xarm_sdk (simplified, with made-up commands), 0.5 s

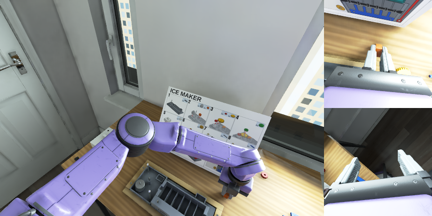R 310 -545 233, 23 -29 -93, -78 -62 0, 94. L 455 -117 25, 0 0 -100, -20 -98 0, 15. Base. Camera 131 29 642, 73 27 -63, 34 -94 0
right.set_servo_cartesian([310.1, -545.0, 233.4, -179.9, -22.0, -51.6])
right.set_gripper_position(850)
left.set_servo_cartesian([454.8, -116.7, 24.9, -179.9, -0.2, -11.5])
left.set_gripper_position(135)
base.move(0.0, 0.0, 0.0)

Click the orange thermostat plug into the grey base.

right.set_servo_cartesian([310.3, -544.8, 233.5, -179.9, -22.0, -51.6])
left.set_servo_cartesian([450.1, -61.3, 66.7, -184.8, -4.6, 7.8])
left.set_gripper_position(0)
